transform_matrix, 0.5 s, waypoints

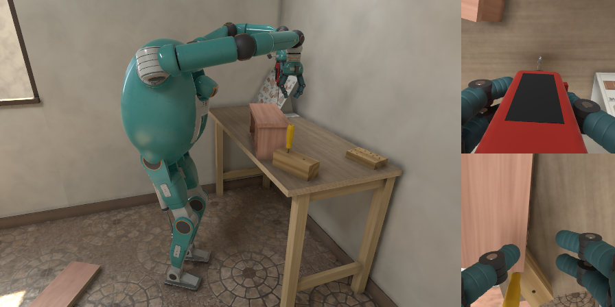R 515 117 1045, 2 1 -100, 93 37 2, 30, tips 0 -24 146, 12 23 147, -12 23 147. L 451 487 1061, 1 -3 -100, -44 90 -3, 35, tips 0 25 144, 12 -27 146, -12 -26 146. Base. Camera 482 -1200 1325, -17 90 -41, 98 19 1
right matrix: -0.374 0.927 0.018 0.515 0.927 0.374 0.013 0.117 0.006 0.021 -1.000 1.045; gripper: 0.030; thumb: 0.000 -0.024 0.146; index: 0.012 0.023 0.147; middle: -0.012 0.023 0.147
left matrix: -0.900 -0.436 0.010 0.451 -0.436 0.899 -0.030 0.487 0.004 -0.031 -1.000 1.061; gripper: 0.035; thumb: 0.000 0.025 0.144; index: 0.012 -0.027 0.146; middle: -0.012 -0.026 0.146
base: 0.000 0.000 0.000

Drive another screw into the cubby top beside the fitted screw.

right matrix: -0.374 0.927 0.018 0.516 0.927 0.374 0.013 0.117 0.006 0.021 -1.000 1.045; gripper: 0.031; thumb: 0.000 -0.025 0.145; index: 0.012 0.024 0.146; middle: -0.012 0.024 0.146
left matrix: -0.926 -0.378 0.005 0.437 -0.378 0.926 -0.022 0.444 0.003 -0.022 -1.000 1.093; gripper: 0.020; thumb: 0.000 -0.019 0.117; index: 0.012 0.012 0.129; middle: -0.012 0.012 0.129
